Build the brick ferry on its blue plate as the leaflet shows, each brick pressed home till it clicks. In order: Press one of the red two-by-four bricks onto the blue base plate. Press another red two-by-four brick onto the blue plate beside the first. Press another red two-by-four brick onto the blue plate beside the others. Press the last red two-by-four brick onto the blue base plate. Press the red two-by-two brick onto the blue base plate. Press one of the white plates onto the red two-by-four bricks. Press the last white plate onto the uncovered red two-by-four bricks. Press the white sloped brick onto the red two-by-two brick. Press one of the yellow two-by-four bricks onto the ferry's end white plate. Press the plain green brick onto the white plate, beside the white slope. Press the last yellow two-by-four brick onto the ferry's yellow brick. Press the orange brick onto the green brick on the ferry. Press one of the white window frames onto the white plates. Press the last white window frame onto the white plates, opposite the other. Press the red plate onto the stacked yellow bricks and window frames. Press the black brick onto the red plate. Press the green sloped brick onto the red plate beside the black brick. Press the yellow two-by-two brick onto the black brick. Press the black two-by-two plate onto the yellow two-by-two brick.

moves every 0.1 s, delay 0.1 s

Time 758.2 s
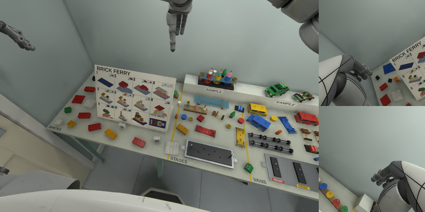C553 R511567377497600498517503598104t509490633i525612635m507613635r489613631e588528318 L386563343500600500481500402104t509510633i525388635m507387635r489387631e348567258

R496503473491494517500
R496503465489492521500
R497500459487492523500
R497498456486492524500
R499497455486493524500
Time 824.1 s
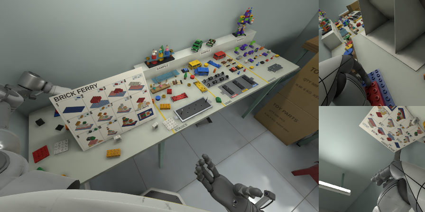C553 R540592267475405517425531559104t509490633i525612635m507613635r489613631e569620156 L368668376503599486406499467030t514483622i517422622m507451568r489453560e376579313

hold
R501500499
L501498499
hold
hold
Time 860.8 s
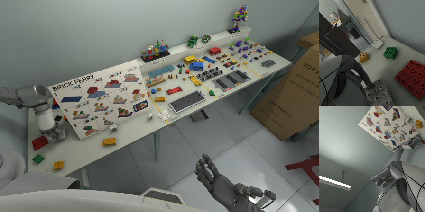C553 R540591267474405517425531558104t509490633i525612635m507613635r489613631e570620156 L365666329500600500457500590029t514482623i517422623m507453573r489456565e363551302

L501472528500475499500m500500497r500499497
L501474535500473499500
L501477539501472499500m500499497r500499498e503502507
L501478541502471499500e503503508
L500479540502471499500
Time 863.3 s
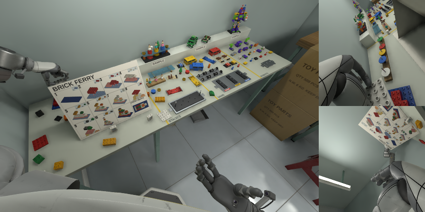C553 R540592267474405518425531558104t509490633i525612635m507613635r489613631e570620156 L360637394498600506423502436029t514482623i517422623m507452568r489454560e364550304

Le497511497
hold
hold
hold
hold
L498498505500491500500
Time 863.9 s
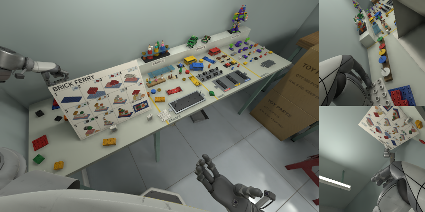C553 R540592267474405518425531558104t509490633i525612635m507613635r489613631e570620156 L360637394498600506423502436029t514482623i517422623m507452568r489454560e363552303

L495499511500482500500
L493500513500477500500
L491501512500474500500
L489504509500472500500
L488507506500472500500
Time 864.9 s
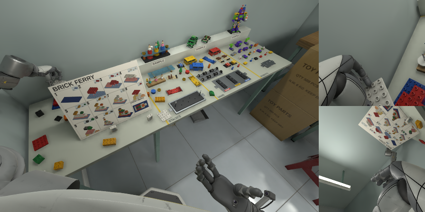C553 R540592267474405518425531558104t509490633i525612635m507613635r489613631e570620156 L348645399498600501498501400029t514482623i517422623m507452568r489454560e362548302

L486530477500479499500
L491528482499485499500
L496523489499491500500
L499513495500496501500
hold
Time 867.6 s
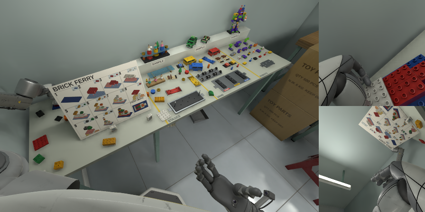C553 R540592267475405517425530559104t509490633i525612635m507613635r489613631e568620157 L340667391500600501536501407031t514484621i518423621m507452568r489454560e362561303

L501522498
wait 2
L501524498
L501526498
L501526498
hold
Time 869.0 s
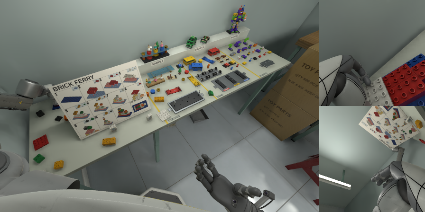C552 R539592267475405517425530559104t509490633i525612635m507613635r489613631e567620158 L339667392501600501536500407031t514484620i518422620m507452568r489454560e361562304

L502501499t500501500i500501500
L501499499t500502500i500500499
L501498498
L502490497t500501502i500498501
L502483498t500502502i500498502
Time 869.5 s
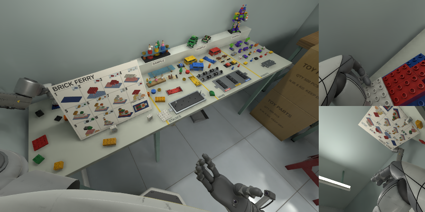C553 R540591267474405518425531558104t509490633i525612635m507613635r489613631e570620156 L342666389501600499535499406033t514485621i518421620m507452568r489454560e362557301

L501486499t499504506i500494507m500500501r500501501
Lt498506508i499492509m500501506r500502505
Lm500502508r500501506
Lt500500503i499495504m500501508r500501507
Lm500500506r500501506
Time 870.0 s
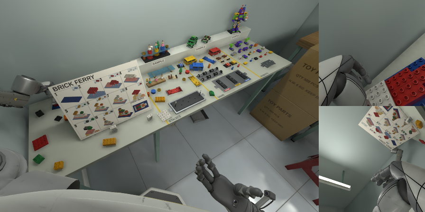C553 R540592267474405518425531558104t509490633i525612635m507613635r489613631e570620156 L342663389500600500535500406042t512491629i517412630m507453576r489455566e362554301

Lr500501505
L501499498t502494495i500504496m499500503
L501501497t502493493i500505495
L501501497501500501500i500504495
Lt501497497i500504496
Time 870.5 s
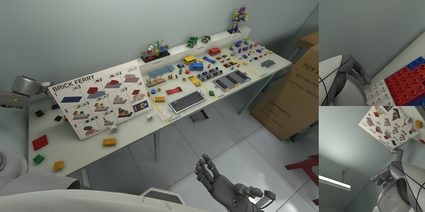C553 R540592267474405518425531558104t509490633i525612635m507613635r489613631e570620156 L342663389500600500535500406033t514483624i516415627m506453580r489456571e362554301

L501499498500500500500i500505498
Li500505499
Lt500498500i500504500
Lt501497500i501505500
Lt501496500i501506500
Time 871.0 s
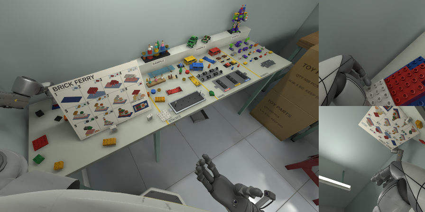C553 R540592267474405518425531558104t509490633i525612635m507613635r489613631e570620156 L342663389500600500535500406026t515480622i517422624m506453580r489456571e361555300

Li501506500
Li500506500
Lt501496500i501506500
Lt501495500i501506500
Lt501495500i501506500
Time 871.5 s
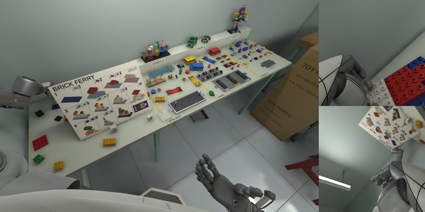C553 R540592267474405518425531558104t509490633i525612635m507613635r489613631e570620156 L342663389500600500535500406018t515476622i518430624m506453580r489456571e361555300

Lt501495500i500506500
Lt501495500i500506500
Lt501495500i501506500
Lt501495500i501506499
Lt501495500i501506499
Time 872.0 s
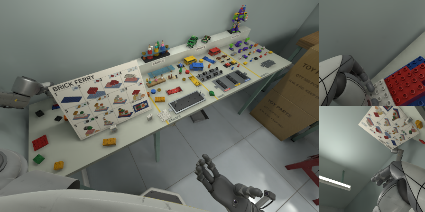C553 R540592267474405518425531558104t509490633i525612635m507613635r489613631e570620156 L342663389500600500535500406006t517468622i519438625m506454580r489456571e362555300

Lt501495500i500506499
L501500499t501495500
L501501499t501495500
L501502499t501495500
L501503499t501495500
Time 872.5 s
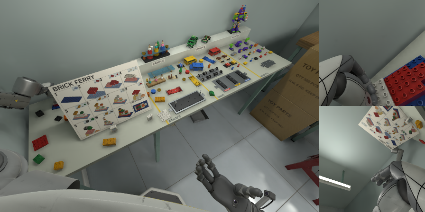C553 R540592267474405518425531558104t509490633i525612635m507613635r489613631e570620156 L342664389500600500535500406000t518460622i520445624m506453580r489456571e362555300

L501503499t501495500
L501503499t500499499i500501499
L501504499t500497498i500504498m500500498r500500498
L501505499m500500497r500500497
L501506499m500500496r500500497
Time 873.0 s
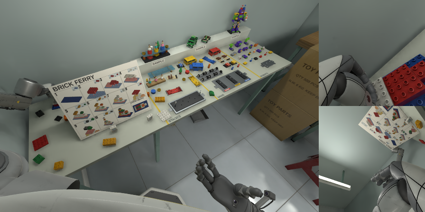C553 R540592267475405517425531558104t509490633i525612635m507613635r489613631e569620156 L342666389500600501535500406000t518458621i520445622m506453579r489456569e361558300

L501508499t500497500i500502500m500500497r500500497
Lm500500497r500499497
L501508498
Lm500499498
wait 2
L501511499
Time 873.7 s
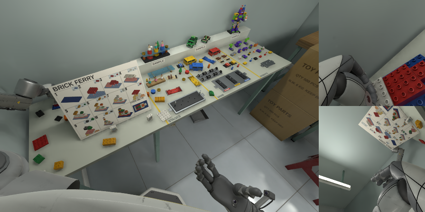C553 R540592267475405517425531559104t509490633i525612635m507613635r489613631e569620157 L341666390500600501535501406000t518458621i520446622m507452574r489455566e361559301

L501514498
L501514498
hold
hold
L501517499
L501519499
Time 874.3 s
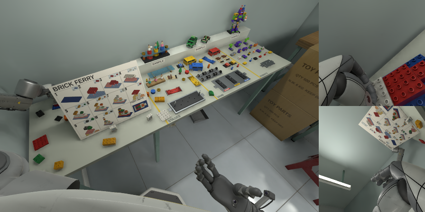C553 R540592267475405517425531559104t509490633i525612635m507613635r489613631e569620157 L341666390500600501535501407000t518458621i520446622m507452574r489455566e361560301

L501519498
hold
hold
L501522498
L501525498
hold
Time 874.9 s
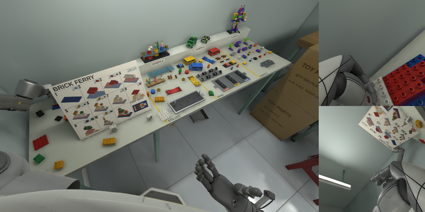C553 R540592267475405517425530559104t509490633i525612635m507613635r489613631e568620157 L340666390500600502536502407000t518458620i520447621m507452574r489455566e360561301

hold
hold
L502508499t500499502i500498503
L502492499t497512509i498486508m500500502r500501502
L503480501t495522511i496468511m500502504r500501505
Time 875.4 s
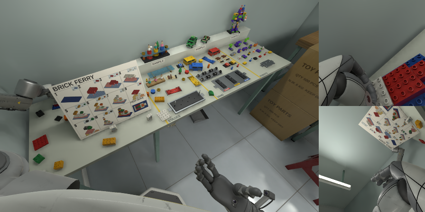C553 R540592267475405517425531559104t509490633i525612635m507613635r489613631e569620157 L341666389500600501535500406000t518458621i520445623m507452574r489455566e361560301

L505470500501499501500t494531509i497467508m500501505r500501505
Re500499499 L516463501502499502500t496521504i498475504m500501504e501465503
L526460505503499502500t498514501m500499503e505462506
L532460508504498501500r500500501
L535462508504498501500e501473497
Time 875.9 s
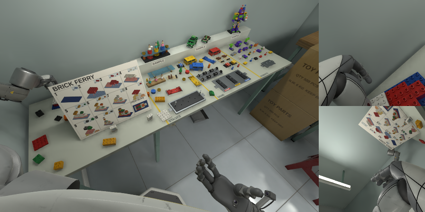C553 R540591267475405517425531559104t509490633i525612635m507613635r489613631e569620156 L351646392498600505537506407043t512490633i516408633m507453580r489456571e362538301

L537464508504499502500e498482493
L539465506504499502500e498488494
L541466505504499502500e500487496
L543467504503499502500e502489500
L544469504503498501500e504490503
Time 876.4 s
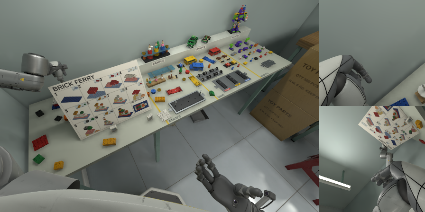C553 R540592267475405517425531558104t509490633i525612635m507613635r489613631e570620156 L373628396494599513539514409045t512491632i516408633m507453580r489456571e362530298

L544470503503498501500e506490506
L545472502503498501500e508492510
L546473501503498501500e509491511
L547474499502499501500
L547475498501499501500
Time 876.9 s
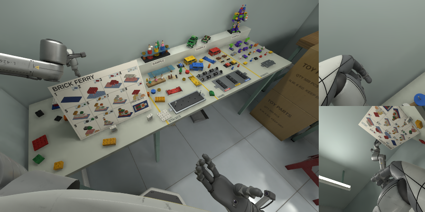C553 R540591267475405517425531558104t509490633i525612635m507613635r489613631e569620156 L397613397492598518542520412045t512491632i516408633m507453580r489456571e366525302

L548478497501498501500
L549480496501498501500e519492522
L550482495501498501500e522491524
L551484493500498500500e525492525
L551486491500498500500
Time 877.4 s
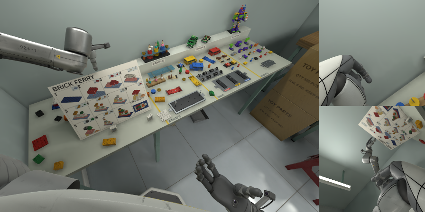C553 R540592267475405518425531558104t509490633i525612635m507613635r489613631e569620156 L424603395490598519545522414045t512491632i516408633m507453580r489456571e376521314

L551488490500498500500
L551492489499498500500e531495526
L551495488498497499500e537494527
L551498486498497499500e538496526
L551501485498498499500e538499524
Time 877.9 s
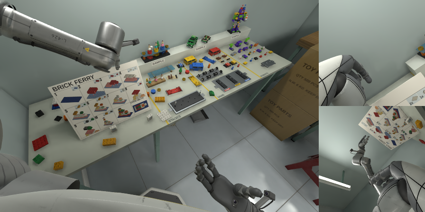C553 R540592267475405518425531558104t509490633i525612635m507613635r489613631e569620156 L448599390490598518549520415045t512491632i516408633m507453580r489456571e389519325

L549506483497498499500e539503523
L548510482497498499500e539504521
L546513482497498498500e542509520
L544517481497497498500e540512518
L542522481496498497500e539515516
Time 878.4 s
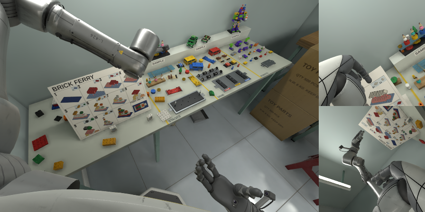C553 R540592267475405518425531558104t509490633i525612635m507613635r489613631e569620155 L477605380492599512554515417045t512491632i516408633m507453580r489456571e415522339

L538526481496498497500e536517513
L531525483497498498500e530520511
L524522486498499498500e523519508
L513513492
L503504496499500499500
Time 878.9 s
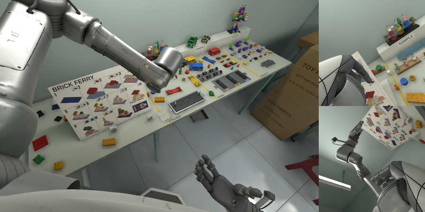C553 R540592267475405518425531558104t509490633i525612635m507613635r489613631e569620155 L492618372495600507557509418045t512491632i516408633m507453580r489456571e429530344

hold
hold
hold
hold
L499500499
L498500499
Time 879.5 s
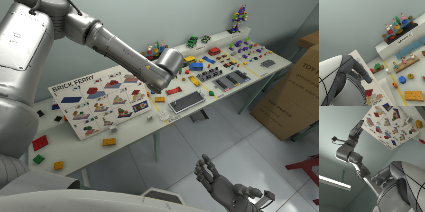C553 R540592267475405518425531558104t509490633i525612635m507613635r489613631e569620155 L492618372496600506557508418045t512491632i516408633m507453580r489456571e429531344

hold
hold
hold
Le498506500
Le492520501
Le489532501
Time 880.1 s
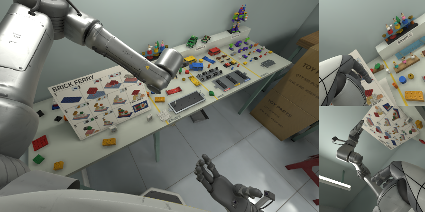C553 R540591267475405517425531558104t509490633i525612635m507613635r489613631e569620155 L492618372496600506557508418045t512491632i516408633m507453580r489456571e427534344

Le489535500
Le491529500
hold
hold
hold
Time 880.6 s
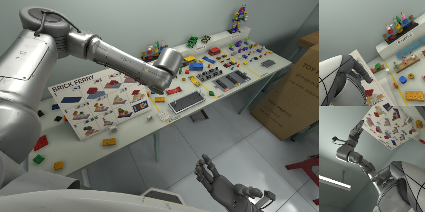C553 R540592267475405518425531558104t509490633i525612635m507613635r489613631e569620155 L492618372496600506557508418045t512491632i516408633m507453580r489456571e424546344

hold
hold
L509512494499499499500
L518526489498499499500
L521537487498499499500
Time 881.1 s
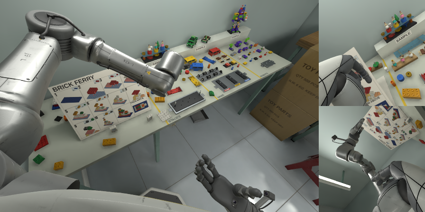C553 R540592267475405518425531558104t509490633i525612635m507613635r489613631e569620156 L496624370496600505558506418045t512491632i516408633m507453580r489456571e428550345

L521542486498498498500
L518547487498498497500e519534498
L513548489498499498500e518531497
L508546492e513531495
L505544494499500499500e510529494
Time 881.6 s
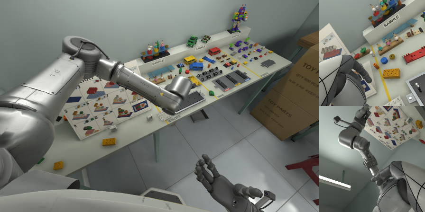C553 R540592267475405517425531559104t509490633i525612635m507613635r489613631e569620155 L505649364499600501560501420045t512491632i516408633m507453580r489456571e438568344

L503537496e507523494
L500527498500499499500e504518495
L499514499e502510497
hold
hold
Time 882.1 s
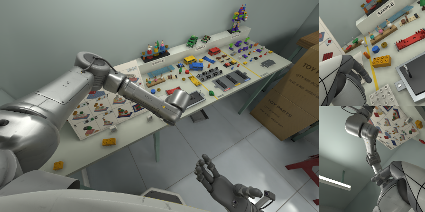C553 R540592267475405518425531558104t509490633i525612635m507613635r489613631e569620155 L506662363500600500560500420045t512491632i516408633m507453580r489456571e441576341

hold
L499509500t501496496i500504496
L498519500501501500500t501495495i500505495
L499520499t501495495i500505495
L499516499t501495495i500504495
L499512499500500499500t501496495i500505495
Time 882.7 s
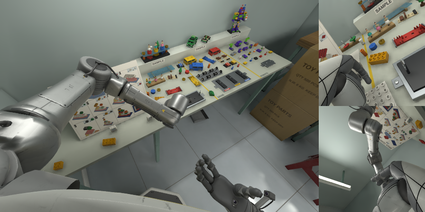C553 R540592267475405518425531558104t509490633i525612635m507613635r489613631e569620155 L506669363500600500560500420037t513486627i516413628m507453580r489456571e441581340

L499508500t501496496i500505496e501503499
Li500505499
L500500499i500504500
L500499499t500498500i500505500
Lt501497500i501505500
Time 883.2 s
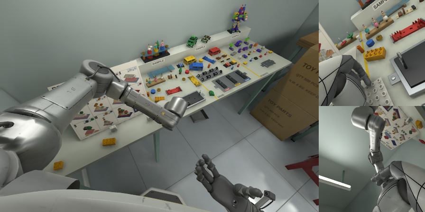C553 R540592267475405518425531558104t509490633i525612635m507613635r489613631e569620155 L505672363500600500560500420029t514482622i517421624m507453580r489456571e442582339

Lt500500501i500501500
Lt500497500i501504498m500500499r500500499
Lt500493500i501507498m500500496r500500497
Li501506498
L500498499t501493499m500500497r500500497
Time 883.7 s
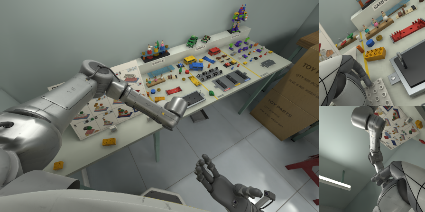C553 R540592267475405518425531558104t509490633i525612635m507613635r489613631e569620155 L506672363500600500560500420029t514482623i517422624m507453577r489456569e442582339

L499489499m500500497r500500497
L499477500t501493498m500500497r500500497
L497465501e494477508
L493457501500501501500t501493499m500500497r500499497
L487452503
